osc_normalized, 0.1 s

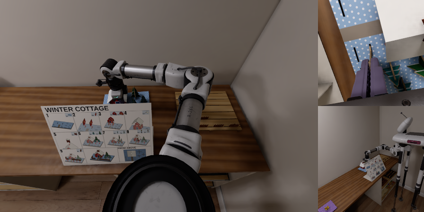R 711 203 94, 0 0 -100, 99 10 0, 2. Base. Head 0 53. Camera 244 0 670, 61 0 -80, 0 -100 0

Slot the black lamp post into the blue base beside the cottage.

[0.002, -0.002, -0.027, 0.000, 0.000, 0.000, 1.00, 0.000, 0.000, 0.000, 0.000, 0.000]
